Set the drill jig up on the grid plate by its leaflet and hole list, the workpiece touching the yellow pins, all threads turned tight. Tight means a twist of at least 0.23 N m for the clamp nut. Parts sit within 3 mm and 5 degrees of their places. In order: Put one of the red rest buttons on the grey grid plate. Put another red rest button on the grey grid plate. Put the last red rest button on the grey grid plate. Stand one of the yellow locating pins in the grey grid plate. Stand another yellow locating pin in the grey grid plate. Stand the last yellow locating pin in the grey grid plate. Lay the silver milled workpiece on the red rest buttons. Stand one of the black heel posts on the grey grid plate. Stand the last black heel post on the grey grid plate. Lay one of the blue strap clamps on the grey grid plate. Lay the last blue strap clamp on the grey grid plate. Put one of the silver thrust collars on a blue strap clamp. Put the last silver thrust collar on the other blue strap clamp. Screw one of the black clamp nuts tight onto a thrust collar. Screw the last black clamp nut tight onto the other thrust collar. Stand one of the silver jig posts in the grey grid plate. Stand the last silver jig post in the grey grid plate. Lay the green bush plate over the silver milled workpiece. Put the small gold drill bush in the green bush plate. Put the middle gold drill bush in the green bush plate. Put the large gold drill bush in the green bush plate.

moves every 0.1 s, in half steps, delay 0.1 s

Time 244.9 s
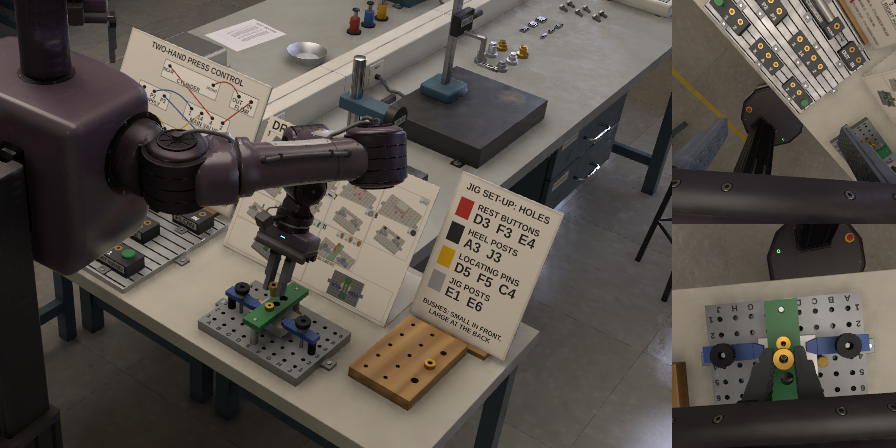C534 R495785619480594473420500560018e531684577 L398704680500600500599500514110e326633655

hold
R504516504
R510530512
R509522508
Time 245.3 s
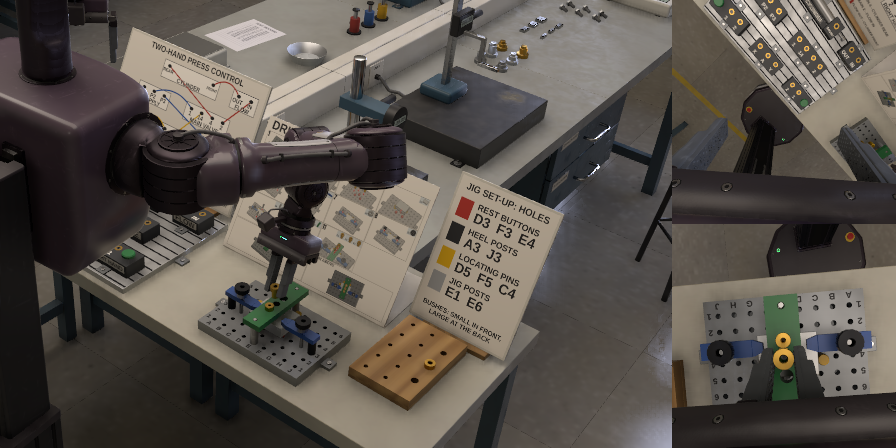C534 R496788620480594473420500560018e531684578 L398703680500600500599500514110e326633655

hold
R500500500
hold
hold
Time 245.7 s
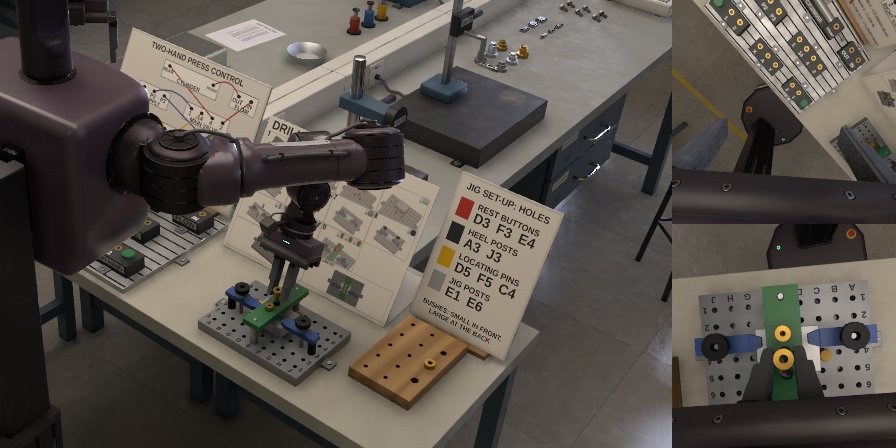C534 R497790621480594473420500560018e530686579 L398703680500600500599500514110e326633655

R497502497
R497508497499500501500
R499510499
R499508499
